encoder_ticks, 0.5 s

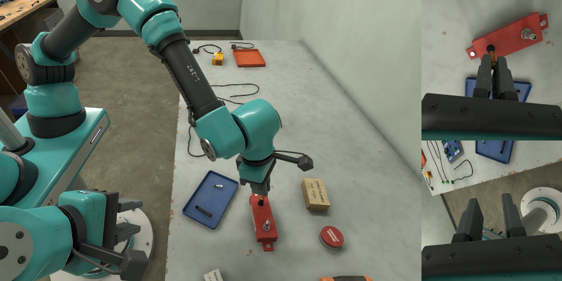R joints 24 11 137 -125 -34 -69, 476 -281 211, 34 63 -70, 2 -75 -66, 30. L joints -30 61 80 -30 38 27, 722 -116 90, 24 -12 -96, -41 -91 1, 7. Camera 623 -451 565, -6 71 -70, 100 10 2
2325,2174,3604,628,1658,1266,30,1708,2741,2954,1703,2477,2354,7

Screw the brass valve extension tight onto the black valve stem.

2324,2174,3604,628,1658,1267,30,1735,2759,2860,1909,2550,1695,0
